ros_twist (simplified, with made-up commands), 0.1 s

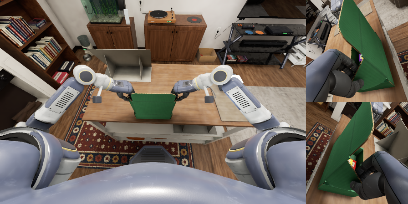R 377 -131 1006, 0 7 -100, 26 96 7, 0, tips 16 39 123, 22 53 125, 4 50 123, -13 49 122, -27 51 109. L 377 131 1006, 1 -7 -100, -26 96 -7, 0, tips 16 -40 123, 23 -55 125, 4 -49 123, -12 -49 122, -28 -51 109. Base. Head 0 60. Camera 73 0 1483, 51 0 -86, 0 -100 0

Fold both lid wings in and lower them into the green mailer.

right_twist: {linear: {x: 0.015, y: 0.043, z: -0.001}, angular: {x: 0.15, y: -0.15, z: 0.80}}
right_gripper: {position: 0.000}
right_thumb: {thumb_x: 0.000, thumb_y: 0.000, thumb_z: 0.000}
right_index: {index_x: 0.000, index_y: 0.000, index_z: 0.000}
right_middle: {middle_x: 0.000, middle_y: 0.000, middle_z: 0.000}
right_ring: {ring_x: 0.000, ring_y: 0.000, ring_z: 0.000}
right_little: {little_x: 0.000, little_y: 0.000, little_z: 0.000}
left_twist: {linear: {x: 0.025, y: -0.045, z: -0.003}, angular: {x: -0.18, y: -0.03, z: -0.80}}
left_gripper: {position: 0.000}
left_thumb: {thumb_x: -0.001, thumb_y: 0.029, thumb_z: 0.020}
left_index: {index_x: 0.000, index_y: -0.019, index_z: 0.010}
left_middle: {middle_x: 0.000, middle_y: 0.000, middle_z: 0.000}
left_ring: {ring_x: 0.000, ring_y: 0.000, ring_z: 0.000}
left_little: {little_x: 0.000, little_y: 0.000, little_z: 0.000}
cmd_vel: {linear: {x: 0.000, y: 0.000}, angular: {z: 0.00}}
head: {pan: 0.00, tilt: 0.00}
